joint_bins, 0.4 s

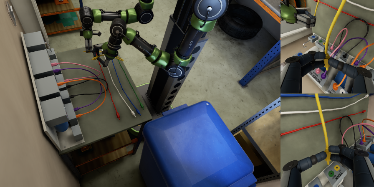R joints 10 -8 105 -7 -95 -86, 428 -219 110, 16 53 -83, 19 81 55, 4, tips 0 -10 126, 12 11 131, -12 13 131. L joints -40 -4 123 -22 -110 -39, 436 -30 258, 48 -45 -76, -8 84 -54, 5, tips 0 10 126, 12 -12 131, -12 -12 131. Torso joints 767. Base. Camera 640 678 1084, -33 -42 -84, -89 43 14

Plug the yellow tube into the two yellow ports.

117 165 67 136 153 113 0 128 130 125 128 126 126 128 126 126 127 185 62 109 125 89 0 128 128 128 128 128 128 128 128 128 128 128 128 128
